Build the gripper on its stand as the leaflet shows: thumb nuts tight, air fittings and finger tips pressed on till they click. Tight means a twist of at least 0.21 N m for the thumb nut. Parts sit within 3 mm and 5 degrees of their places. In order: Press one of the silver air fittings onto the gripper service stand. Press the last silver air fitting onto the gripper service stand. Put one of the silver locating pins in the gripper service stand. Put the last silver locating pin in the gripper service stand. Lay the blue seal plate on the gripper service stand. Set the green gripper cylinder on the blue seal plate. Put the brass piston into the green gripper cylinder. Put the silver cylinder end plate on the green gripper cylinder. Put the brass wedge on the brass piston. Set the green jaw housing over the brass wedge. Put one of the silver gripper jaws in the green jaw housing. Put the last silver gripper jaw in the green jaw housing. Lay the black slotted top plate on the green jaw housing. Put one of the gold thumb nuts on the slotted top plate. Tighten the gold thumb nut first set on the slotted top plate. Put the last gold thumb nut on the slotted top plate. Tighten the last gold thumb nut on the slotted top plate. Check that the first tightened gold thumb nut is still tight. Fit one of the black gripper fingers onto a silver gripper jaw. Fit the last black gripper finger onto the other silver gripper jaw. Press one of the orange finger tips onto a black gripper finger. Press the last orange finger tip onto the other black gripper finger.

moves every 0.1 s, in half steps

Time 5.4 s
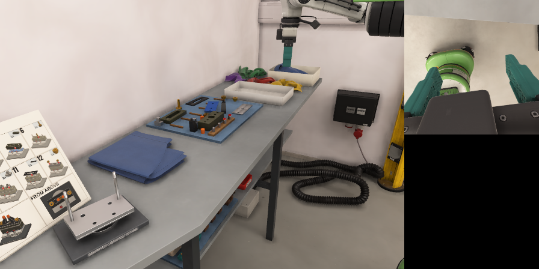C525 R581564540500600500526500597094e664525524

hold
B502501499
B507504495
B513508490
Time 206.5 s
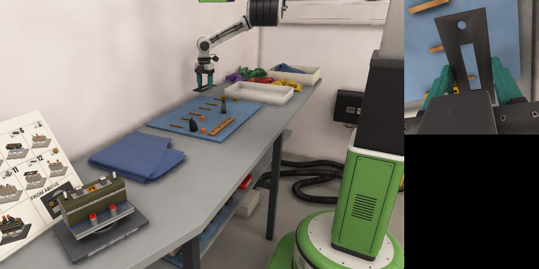C525 R502615641500600500418500557056e576519620

R515500490
R505500497
hold
hold
B500501500
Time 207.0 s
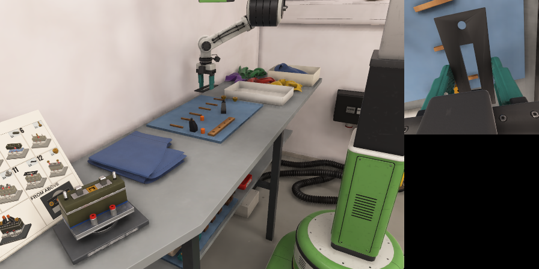C525 R504615640500600500418500557056e578519619

B500508500
B500521500
B499534500
B499543500
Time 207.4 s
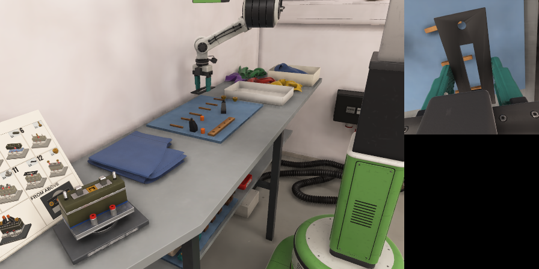C525 R498615630500600500418500557056e574519611

B499546500
B499544500
B499538501
B499527501
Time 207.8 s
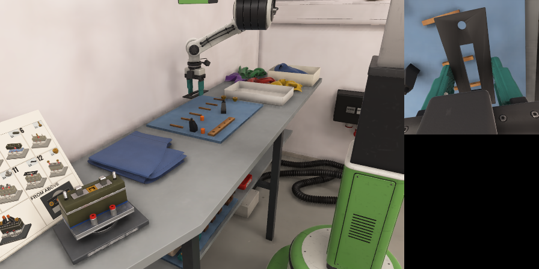C525 R489615614501600500417500556056e565519595

B499513500
hold
hold
hold
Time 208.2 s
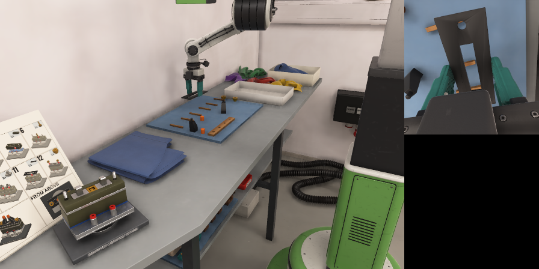C525 R489615613500600500417500556056e563519592

hold
hold
R498490491 B500500500
R493480479
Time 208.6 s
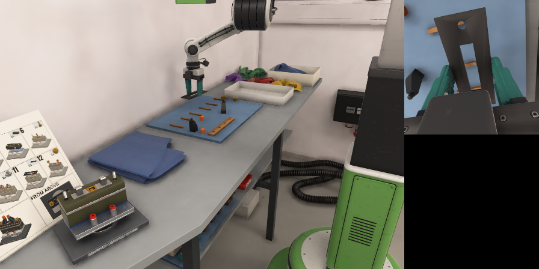C525 R488614611500600500417500556056e563519591

R486476453500502500500
R479478428
R472482407500504500500
R469486396e480496505
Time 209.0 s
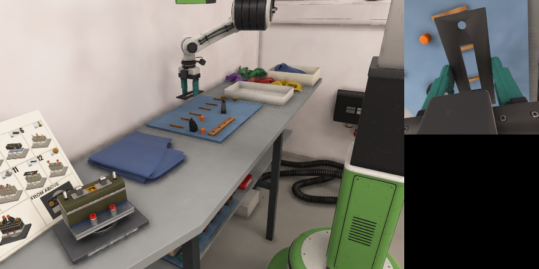C525 R483610595500600500419500558056e563518592

R468490391500504500500
R470490392
R468490391498504499500
R467490393
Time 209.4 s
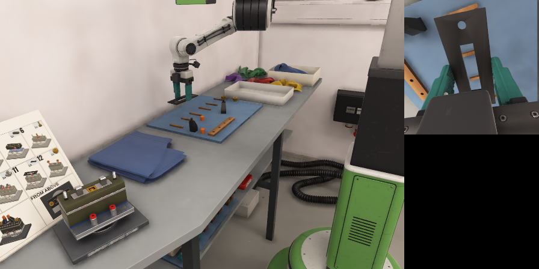C525 R476608572501600500420500561056e556520593

R467490393500504500500
R470490392500504500500e433520502
R470490392e423520500
R467490393498502499500e414524495
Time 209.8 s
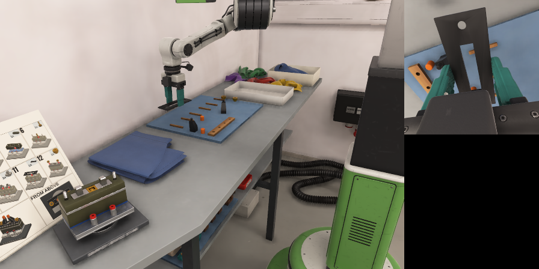C525 R469606549501600500422500562056e541524594

R468490391498504499500e413528492
R470488392500504500500
R472490393500504500500
R470490392500504500500
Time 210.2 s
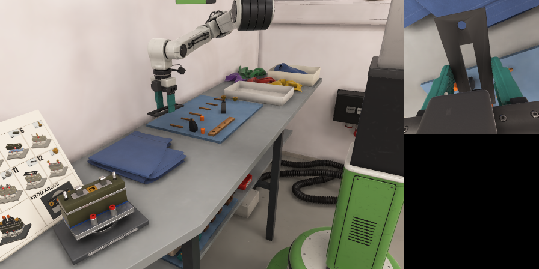C525 R463604526501600500424500565056e521530591

R470490392500504500500
R472490393
R472490393500504500500e395518446
R472490391e395518436
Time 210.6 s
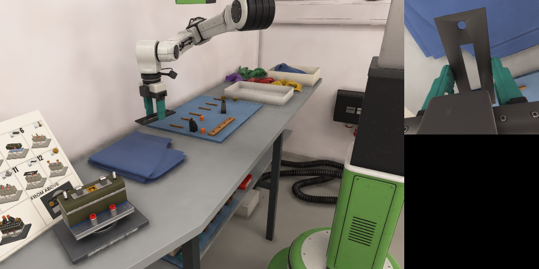C525 R456602503501600501426500567056e498536581

R472488391500504500500e399516429
R474490391e407516422
R474490391498504501500e415512418
R474490393
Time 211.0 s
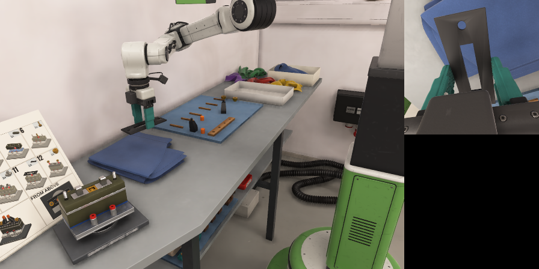C525 R450600480501600500428500569056e477539564

R472490393500504500500
R472490391500504500500
R472490391
R474492391499504502500e447496400
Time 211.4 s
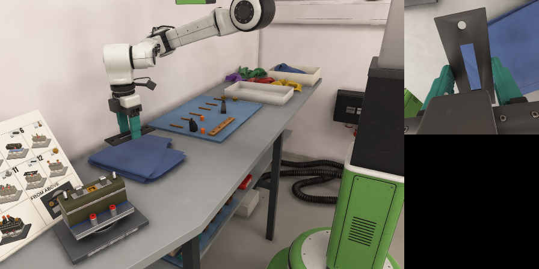C525 R444598457501600501429500571056e463541543

R474494391e454492398
R474494391500504500500e462494396
R472494393498504499500e469494394
R472496391e476492394
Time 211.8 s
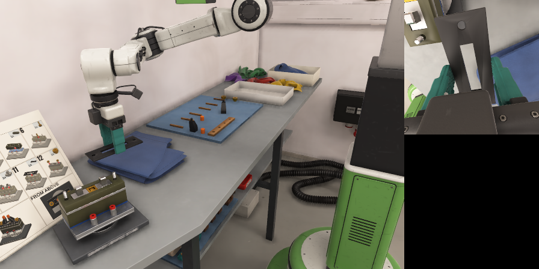C525 R438597433502600501431501573056e454539520

R472498393499504502500e482492391
R474500393499504502500e489490389
R474502399e497492398
R476504413499502502500e503492407
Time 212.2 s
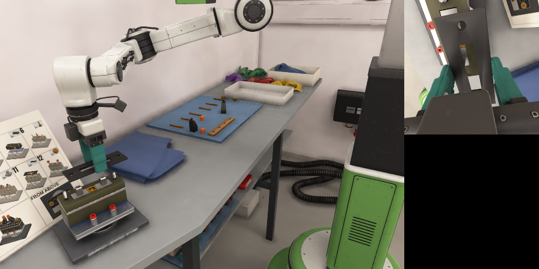C525 R433598411502600501433501574056e451538497

R484508439e505496437
R491510466498502501500
R493508488
hold
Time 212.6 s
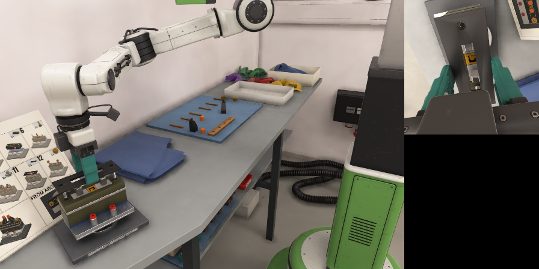C525 R431600404501600500434501575056e452538488

R500500500
hold
hold
R501502502502500501500
R503504503
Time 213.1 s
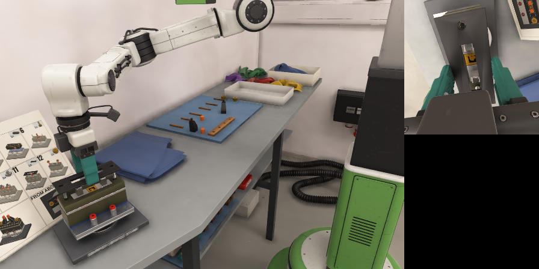C525 R431600404501600501434500575056e452538488

R506506502
R503508503
R501508502
R502508501
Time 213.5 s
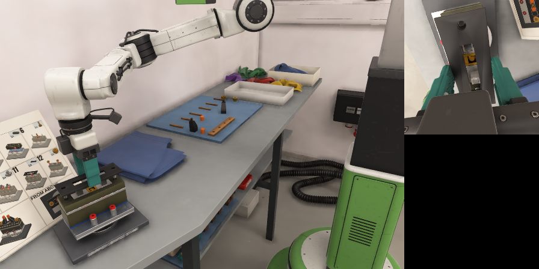C525 R432602405501600501434500575056e452539488

R502508501
R500510500
R500510500
R501508498
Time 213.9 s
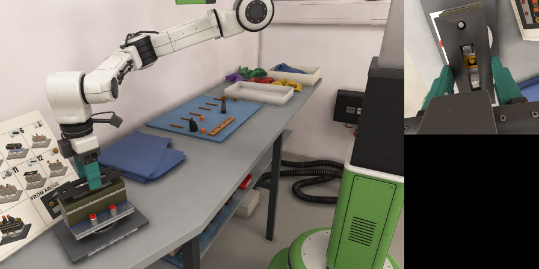C525 R432604405501600501434500575056e453540488

R500504500
hold
hold
hold
R501506498
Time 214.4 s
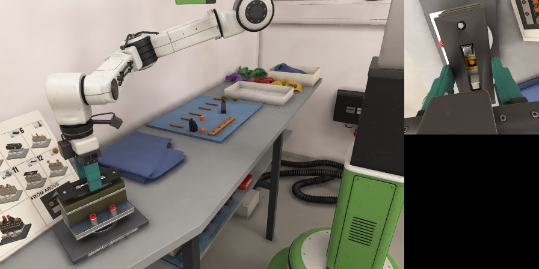C525 R432605405501600501434500575056e453541488

R501512498
R502514499
R502512501
R500512500
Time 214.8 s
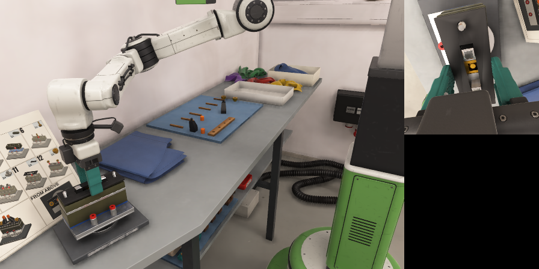C525 R432608405501600501434500575056e454542487

R500510500
hold
hold
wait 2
R502500501502500501515
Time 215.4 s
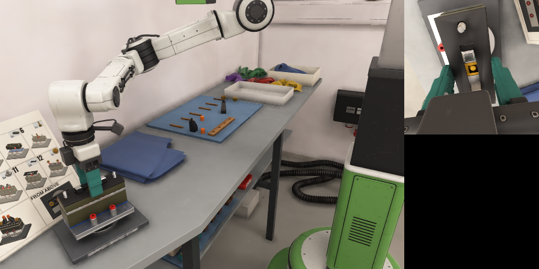C525 R432609404500600500434500575056e454543487

R502500501502500501510
hold
R500500500
hold
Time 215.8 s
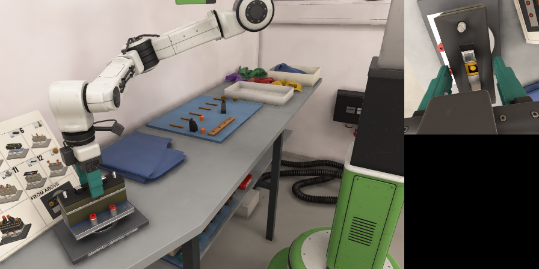C525 R432609405500600501434500575065e454543487

hold
R500496500
R500486500
R501472502e493478504
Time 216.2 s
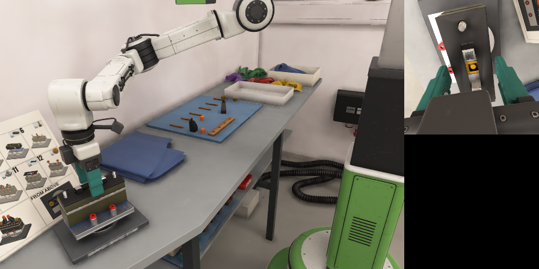C525 R432607404500600501434500575066e454542487

R502452509
R503442519
R513452549501498498500
R521470583
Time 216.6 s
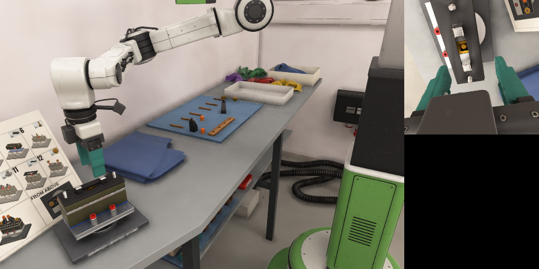C525 R434597412500600501433500575066e451537493

R525488604500498500500e499504608
R528500609500496500477e508508614
R527504611e517512613
R529506612501498498500e523510610
